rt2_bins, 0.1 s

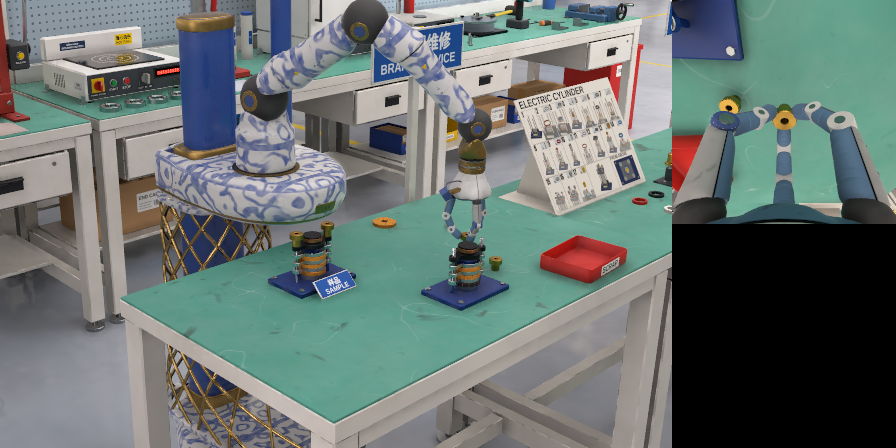R 491 230 66, -1 -1 -100, -89 46 0, 21, tips 0 -18 146, 16 9 146, -17 10 146. Base. Camera 1773 -1375 848, -68 64 -35, 68 73 1

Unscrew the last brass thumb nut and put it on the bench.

0 128 128 120 129 127 126 242 128 128 128 128 128 128 128 128 128 128 128 128
